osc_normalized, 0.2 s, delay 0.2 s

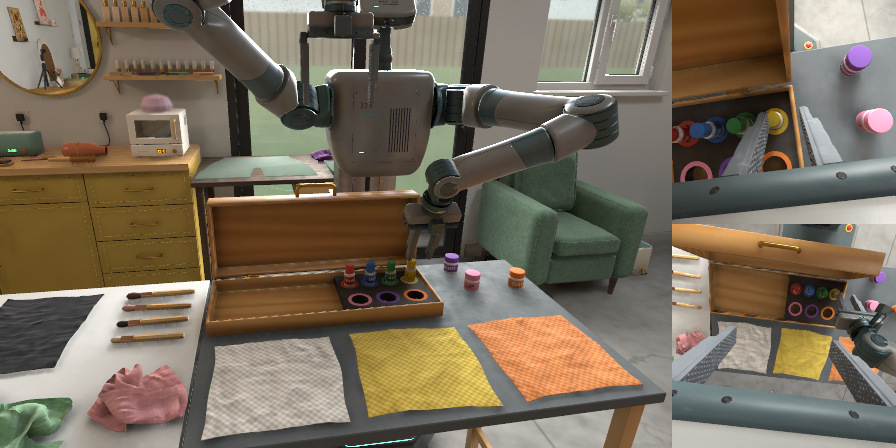R 405 -181 511, 0 0 -100, 0 100 0, 128. L 350 48 107, -42 -1 -91, -1 100 0, 43. Base. Camera 1376 -341 600, -92 15 -36, 16 99 1

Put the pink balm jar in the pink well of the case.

[0.001, 0.002, 0.000, 0.000, 0.000, 0.000, -1.00, 0.034, 0.234, -0.057, -0.005, -0.006, 0.002, 0.10, 0.000, 0.000, 0.000]
